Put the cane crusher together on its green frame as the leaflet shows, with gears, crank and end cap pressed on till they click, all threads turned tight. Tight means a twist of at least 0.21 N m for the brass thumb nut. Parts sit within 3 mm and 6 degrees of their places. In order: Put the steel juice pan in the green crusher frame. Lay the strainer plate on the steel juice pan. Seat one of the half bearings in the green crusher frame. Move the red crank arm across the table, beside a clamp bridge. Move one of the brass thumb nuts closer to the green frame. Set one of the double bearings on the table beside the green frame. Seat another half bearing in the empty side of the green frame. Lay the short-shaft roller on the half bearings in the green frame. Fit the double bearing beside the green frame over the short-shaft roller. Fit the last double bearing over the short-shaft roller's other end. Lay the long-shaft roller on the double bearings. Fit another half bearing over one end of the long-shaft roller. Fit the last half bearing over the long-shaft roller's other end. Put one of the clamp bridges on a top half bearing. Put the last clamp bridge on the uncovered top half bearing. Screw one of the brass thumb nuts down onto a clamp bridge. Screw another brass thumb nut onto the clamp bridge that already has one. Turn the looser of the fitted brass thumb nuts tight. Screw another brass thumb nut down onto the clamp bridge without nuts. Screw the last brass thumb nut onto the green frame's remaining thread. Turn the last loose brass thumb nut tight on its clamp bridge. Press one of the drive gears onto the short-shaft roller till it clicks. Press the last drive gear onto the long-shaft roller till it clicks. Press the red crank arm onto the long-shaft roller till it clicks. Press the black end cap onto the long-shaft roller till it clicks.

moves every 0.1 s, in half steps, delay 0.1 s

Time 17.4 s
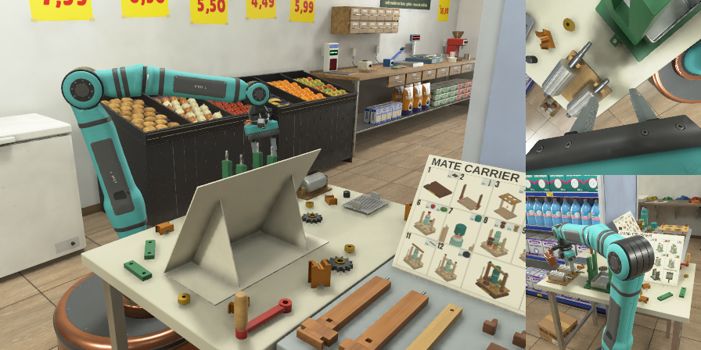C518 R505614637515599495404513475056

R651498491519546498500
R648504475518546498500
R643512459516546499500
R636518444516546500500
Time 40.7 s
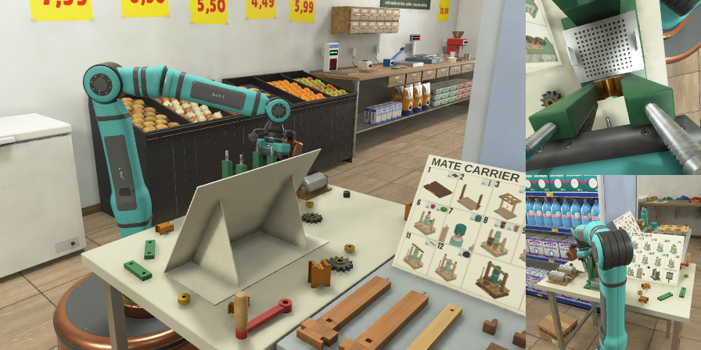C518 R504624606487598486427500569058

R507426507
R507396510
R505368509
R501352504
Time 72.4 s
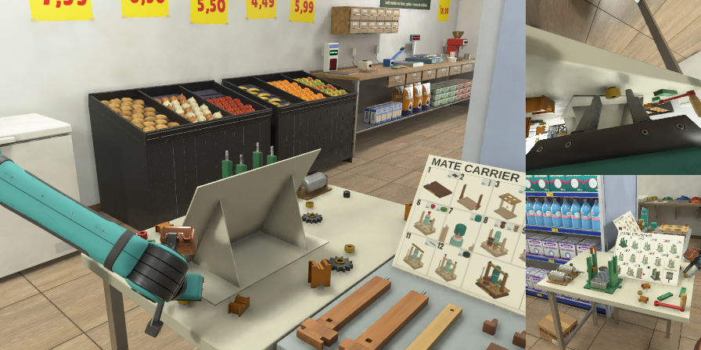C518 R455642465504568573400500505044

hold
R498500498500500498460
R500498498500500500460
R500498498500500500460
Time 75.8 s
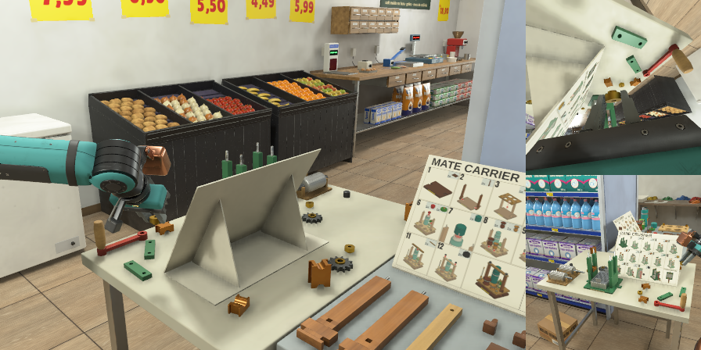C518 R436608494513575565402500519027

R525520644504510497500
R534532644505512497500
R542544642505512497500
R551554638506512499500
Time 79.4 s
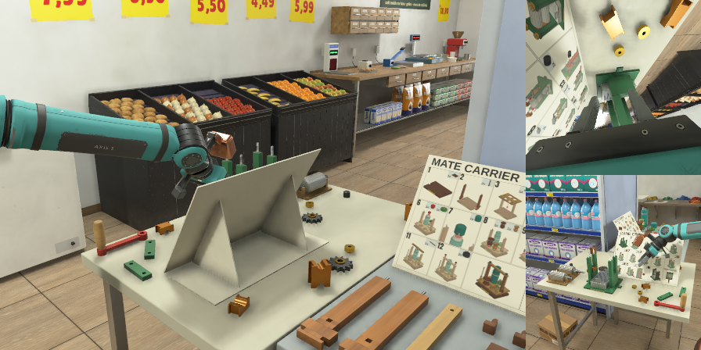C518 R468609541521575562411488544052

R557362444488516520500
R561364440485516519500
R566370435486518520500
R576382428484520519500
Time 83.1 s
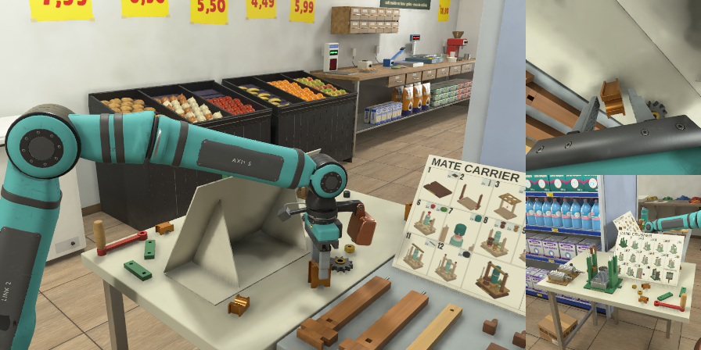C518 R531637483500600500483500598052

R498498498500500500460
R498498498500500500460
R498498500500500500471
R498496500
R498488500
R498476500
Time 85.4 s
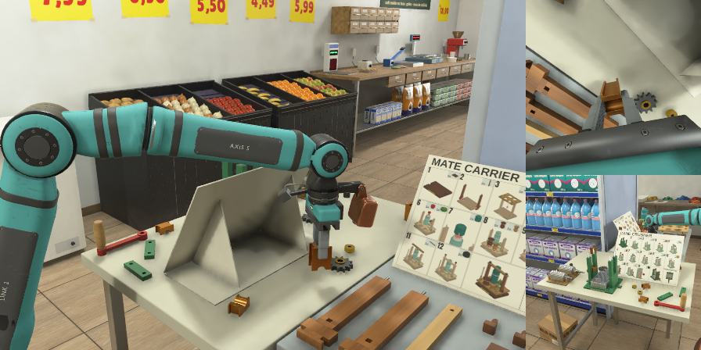C518 R531625483500600500483500599029

R476386520500516500500
R472360524500520500500
R468348528500522500500
R467344529500524500500
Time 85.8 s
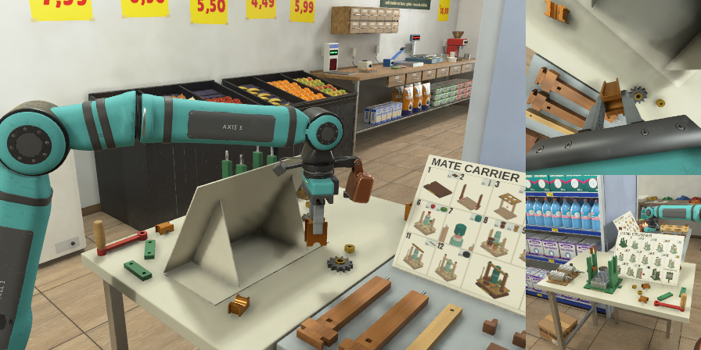C518 R528609486500600500491500600029

R468344532500524500500
R465344533500524500500
R462346536502522500500
R453352545502522500500
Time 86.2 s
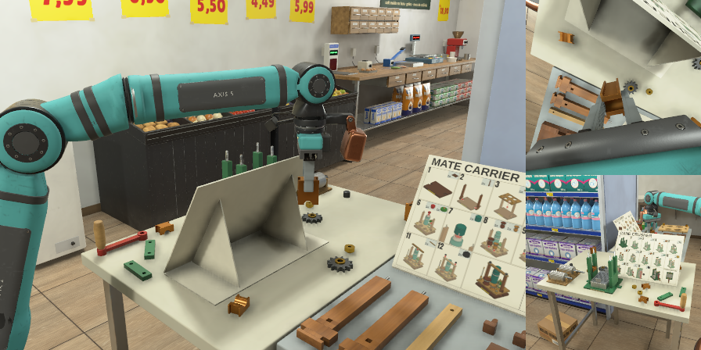C518 R523586491500600500504500600029

R443362553500522500500
R428382570500524502500
R415404584500524500500
R403432597500524500500
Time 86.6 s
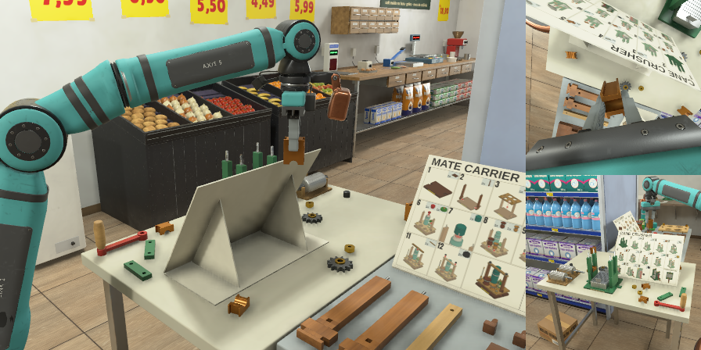C518 R514565500500600500517500599029

R396454607500524500500
R389476612500522502500
R388490613502522501500
R389504613502524501500
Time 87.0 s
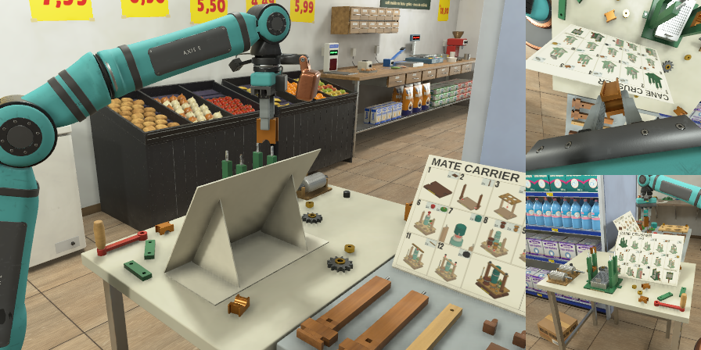C518 R499559516500600500529500596029

R389516613502524499500
R392536610500524500500
R397556605500524500500
R406578595500524500500
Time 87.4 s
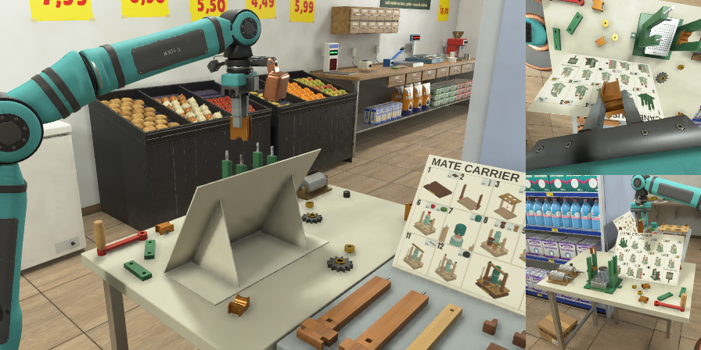C518 R482562534500600500541500591029

R414596586501524502500
R423612577503522501500
R428620572503522501500
R432626566502522499500
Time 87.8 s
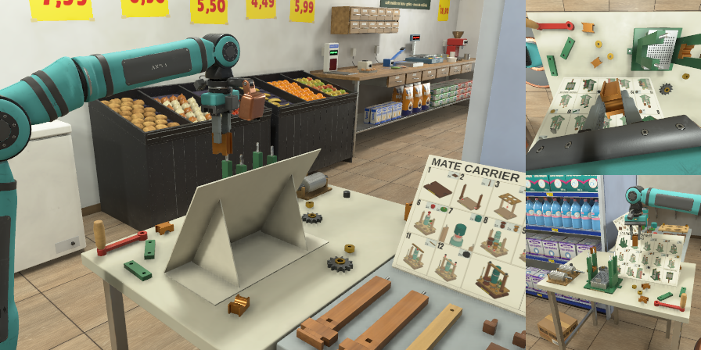C518 R470577547500600500552500585029

R435630562500524500500
R438632561500524500500
R440634560500524500500
R440634559500524500500
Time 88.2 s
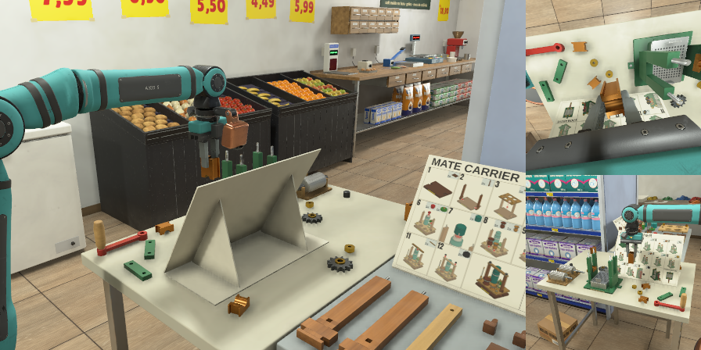C518 R460598557500600500562500578029

R442634558500524500500
R443634556500524500500
R449634551500522500500
R462622535500516500500
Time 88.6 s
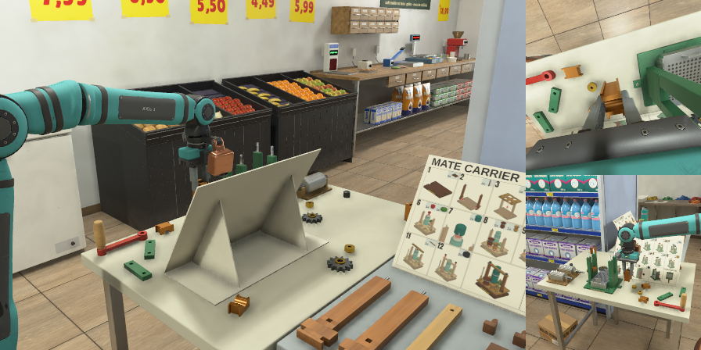C518 R452619567500600500572500569029

R475602521501510501500
R488572508
R493546502
R497522500501502498500
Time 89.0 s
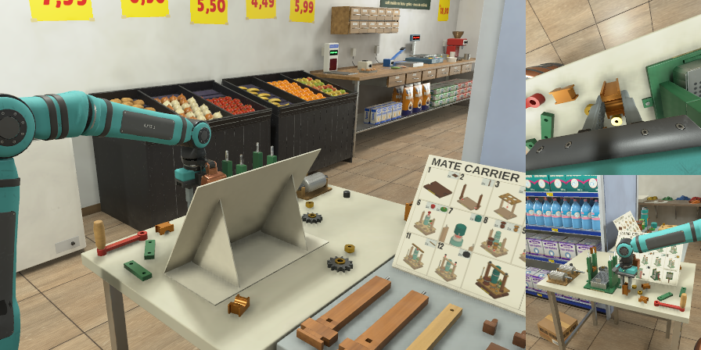C518 R448635570500600500576500565029

hold
hold
hold
R497498500500500500511
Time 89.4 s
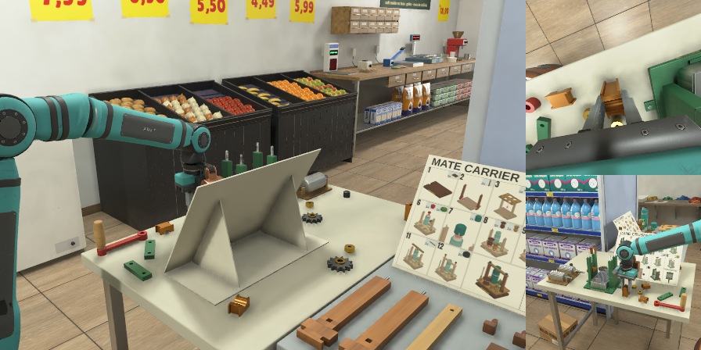C518 R448637570500600500576499565029

hold
hold
hold
hold
hold
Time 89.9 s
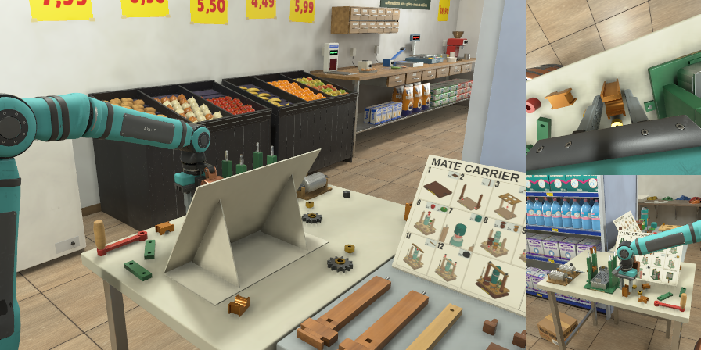C518 R448637571500600500576500565040

R497482497
R498464496
R498434496
R504412493500498500526
R516396482499496502500
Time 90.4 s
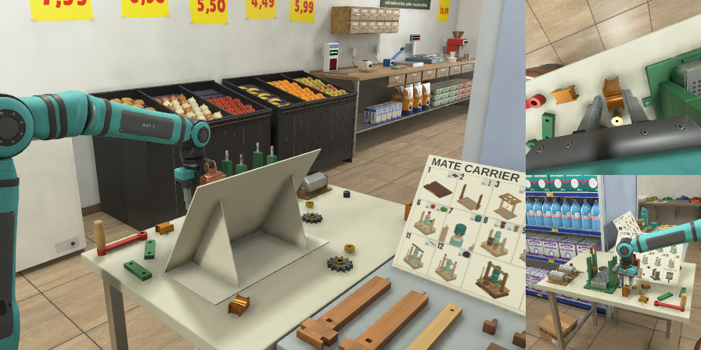C518 R448632570500600500576500565040

R530386468499494502500
R546382450497492503500
R557380438499492504500
R564382431499492504500
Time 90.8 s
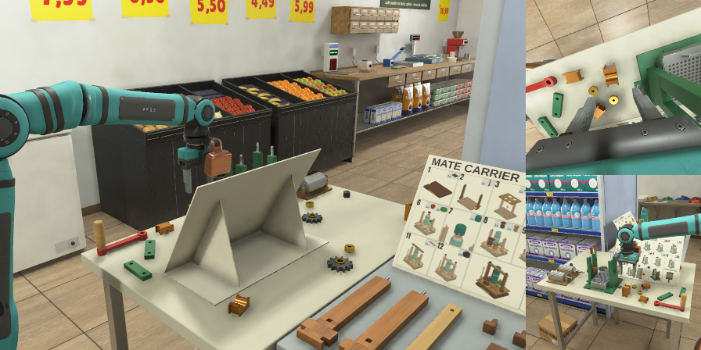C518 R453615566499600500574501567066

R569382428499492504500
R571384427500490503500
R570384426500490503500
R570386423500490503500
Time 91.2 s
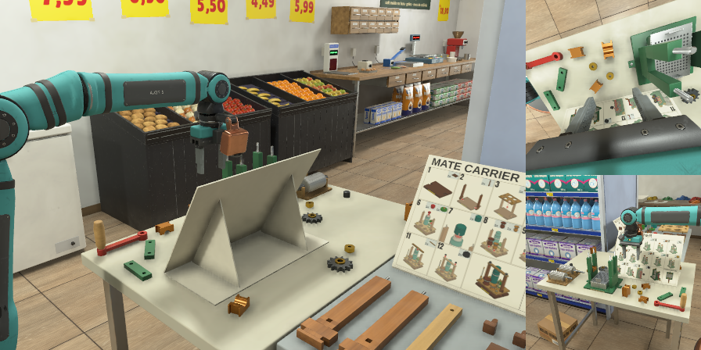C518 R463597555497600500571503570066

R570388420499492504500
R569394414499492504500
R569400407500492503500
R571414397500490503500
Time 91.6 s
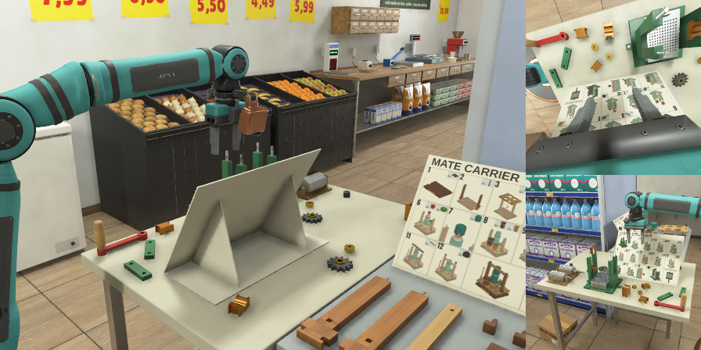C518 R475580543494600500567504574066

R569428386501490504500
R566446375501490504500
R563462367501492504500
R558476361500492503500
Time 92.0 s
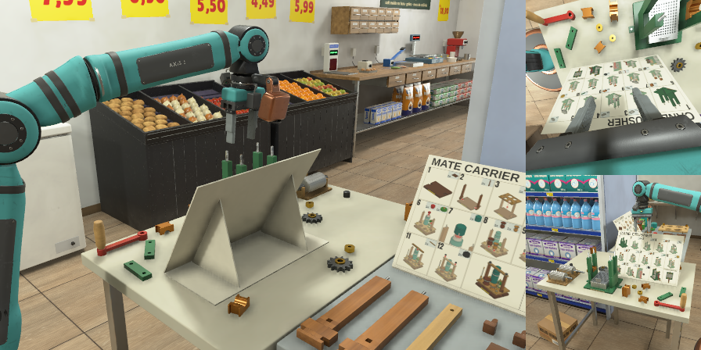C518 R486569525492600500563505577066

R558486358501492502500
R555496357501492502500
R551504357502492503500
R547518357502490503500
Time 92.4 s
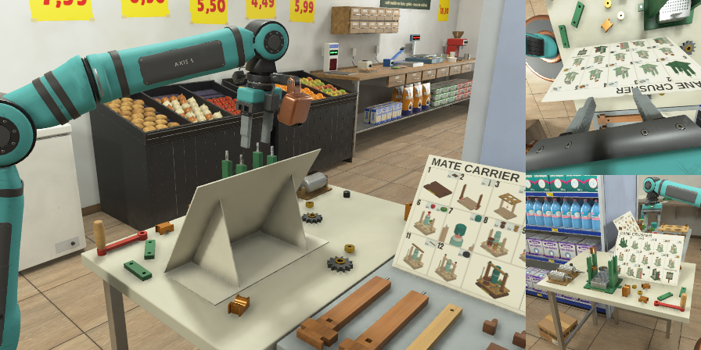C518 R495567504490600501560505580066

R540532359502490503500
R530556367502490503500
R517578378501492502500
R503602394501492502500
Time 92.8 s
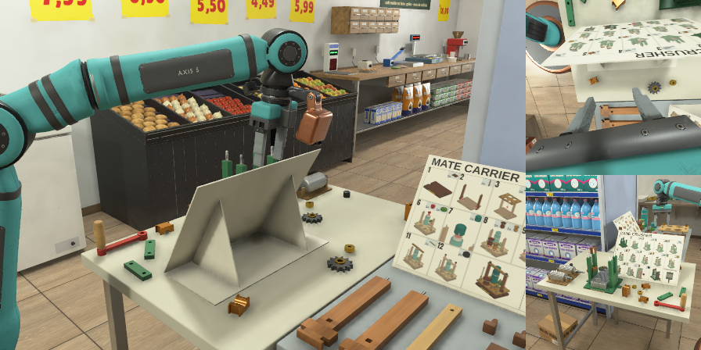C518 R502573483488599503556505583066

R493616409503492501500
R482628421504490502500
R478634431504492502500
R473636437504492502500
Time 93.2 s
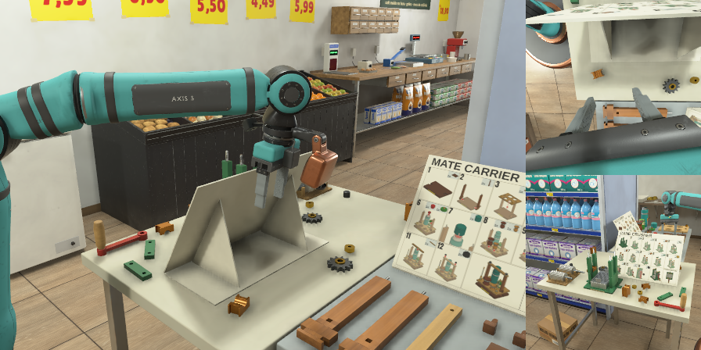C518 R501591468486599504552504586066

R471636443504492502500
R470638444505492501500
R469638449504490500500
R464632456504492500500
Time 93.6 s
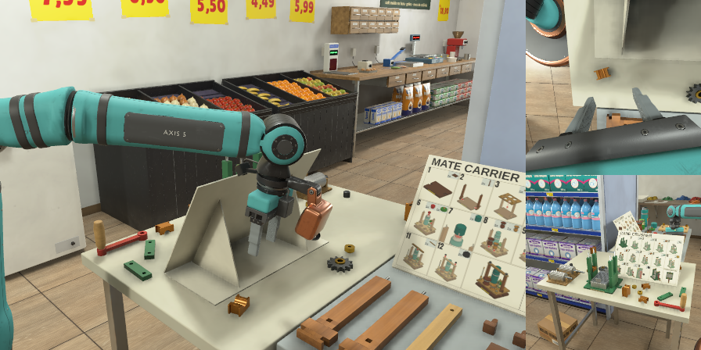C518 R497613460484599506548502588066

R461620469504492500500
R460596484503494501500
R465568497503496501500
R475538503
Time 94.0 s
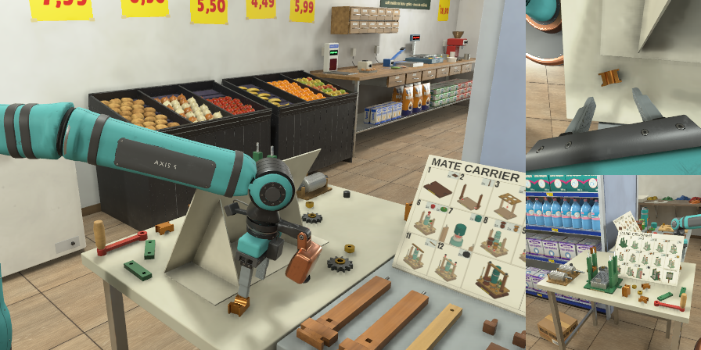C518 R492631455484598508544500590066

R486518503
hold
R497500499
hold
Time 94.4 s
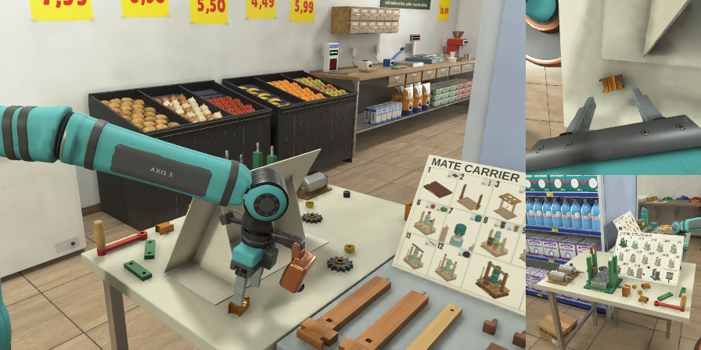C518 R489635456483598508544500590066

hold
R500510500
R500524500
R500540500
R500548500
R499544498
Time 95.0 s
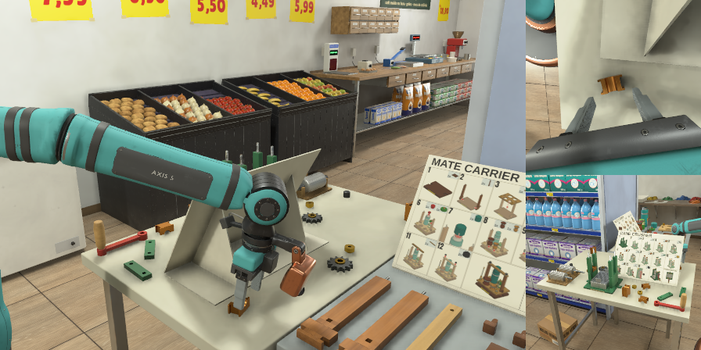C518 R490638456483598508544500590066

R499534498
R497518499
hold
hold
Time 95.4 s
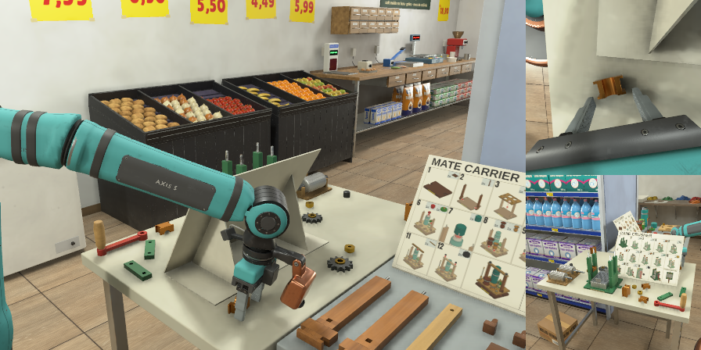C518 R490644456483598508544500590066

R497498499500498500460
R499498498500498500460
R499498498500498500460
R499498498501500497490
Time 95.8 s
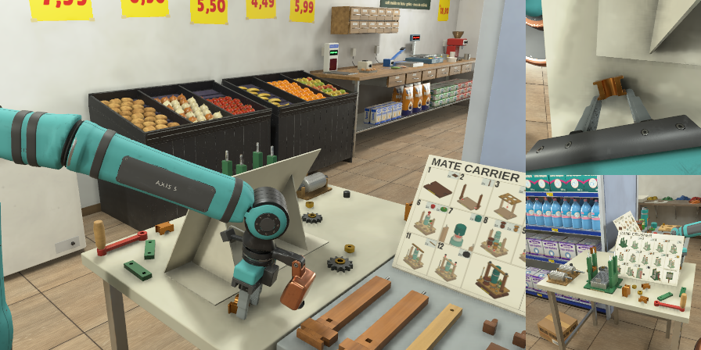C518 R490645456483598508543500590046

R497496499499500498490
R497488499500500500490
R497476499500500500500
R497456499
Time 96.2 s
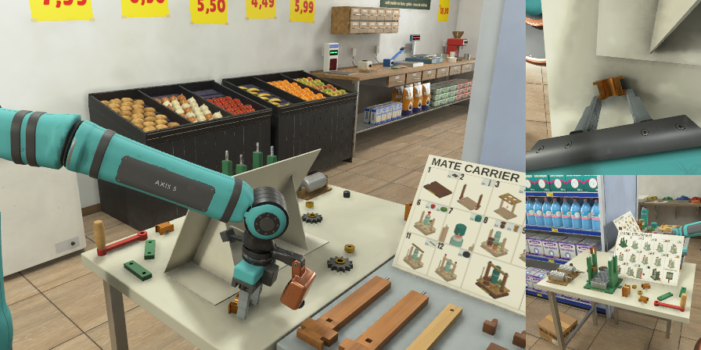C518 R490645456484598508543500590045

R496440497
R499438498
R499446498
R499466498
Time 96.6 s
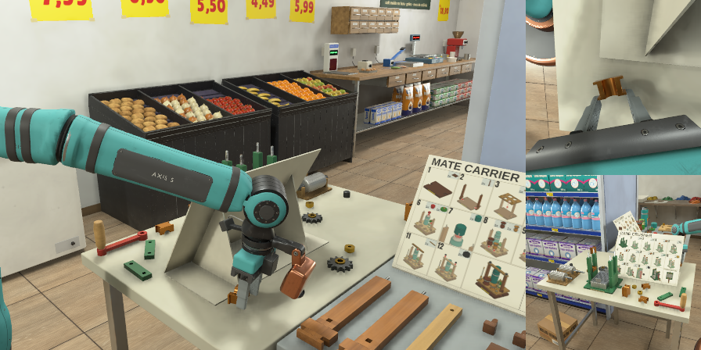C518 R490637456484598508543500590045

R497480499
hold
hold
hold
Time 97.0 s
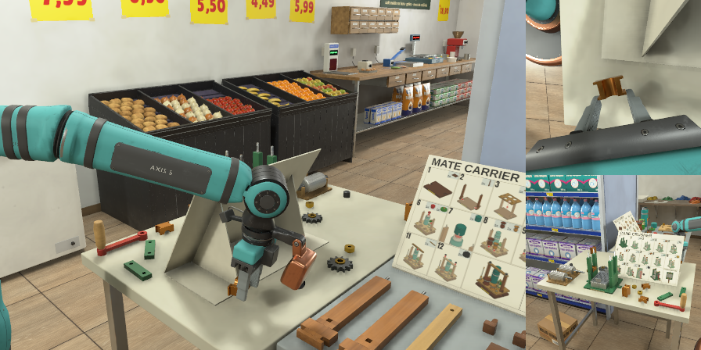C518 R490633456484598508543500590045

R505484491500498500500
R507468483500494500500
R500442471500490500500
R481420463500486500500
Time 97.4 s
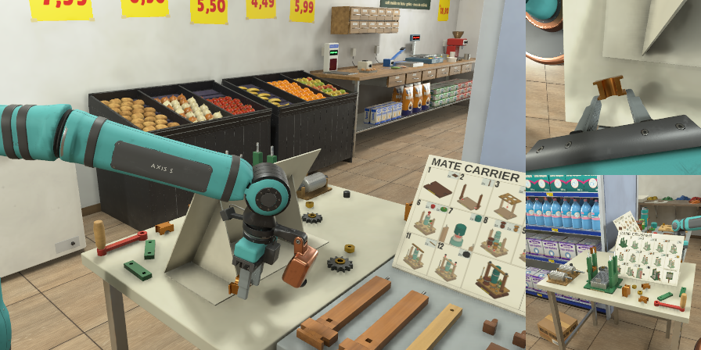C518 R491631454484598508542500591045

R454400455500482500500
R431388449500478500500
R415382448500476500500
R407382449500476500500
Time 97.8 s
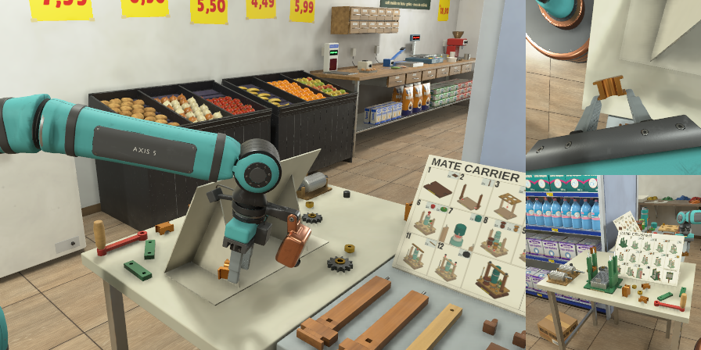C518 R484617448483598506533500595045

R400382452501476502500
R398384457501476502500
R393386468500476502500
R389392482500476500500
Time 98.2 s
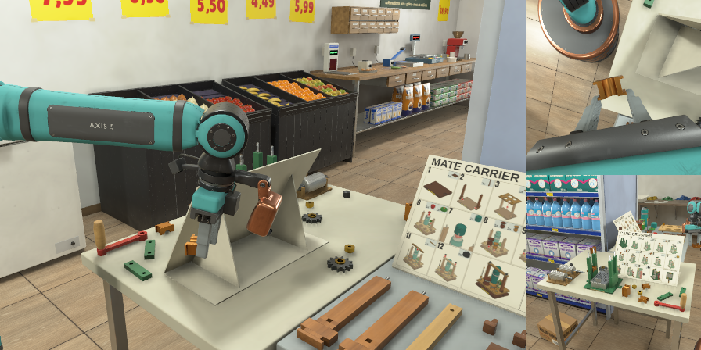C518 R469599441483598504520499598045

R388406509498476500500
R390422537498478502500
R394444571500478502500
R398462596500476502500
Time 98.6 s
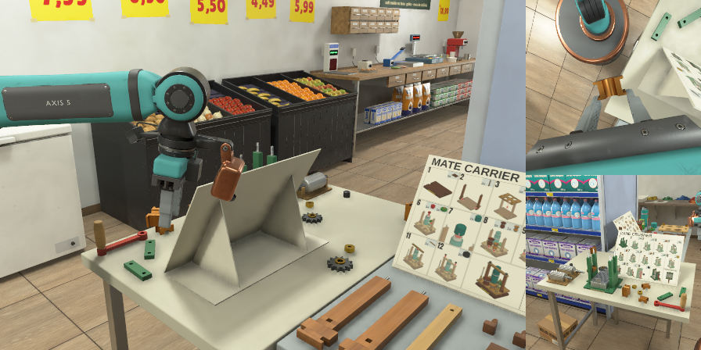C518 R453585442482598501508500600045

R401476614502476500500
R406486623502476500500
R409492628502476502500
R413494631502476502500
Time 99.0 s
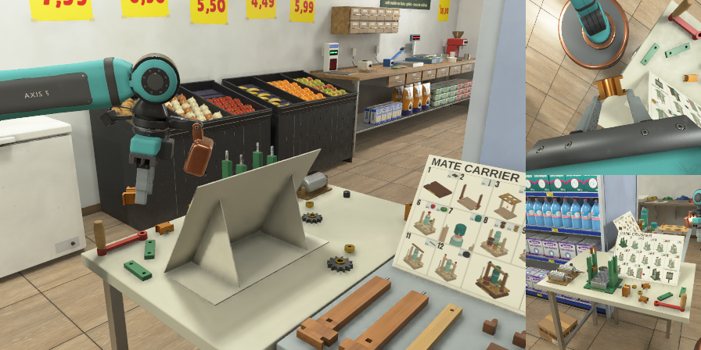C518 R438581460483598499495500600045

R413496632502476502500
R414498634502476500500
R413500633502476500500
R414500634502476502500
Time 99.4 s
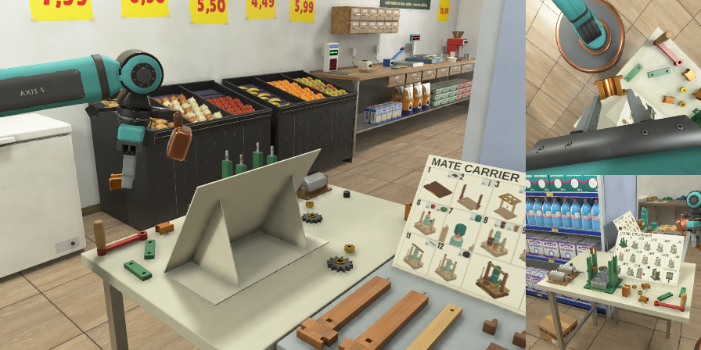C518 R425581480483598496482501598045

R415498634504476503500
R416498634503476503500
R415498634503476503500
R414500635502476501500
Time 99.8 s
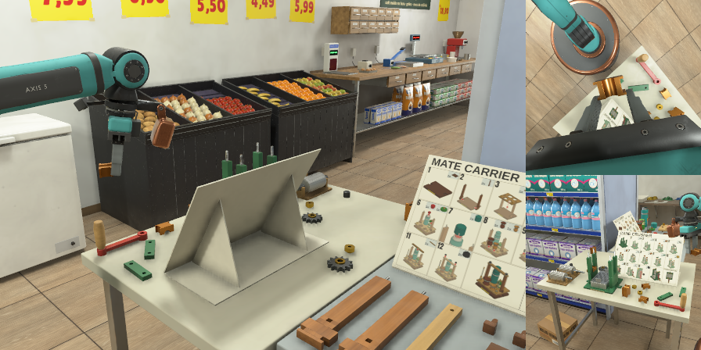C518 R412581500483598494469501595045

R415498634502476501500
R419498627502476501500
R431498606501480503500
R449500578501486503500
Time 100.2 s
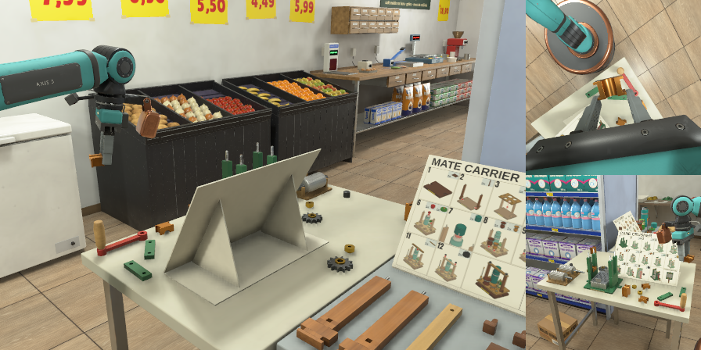C518 R400581521485598492457501590045

R468498547
R483498523
hold
hold
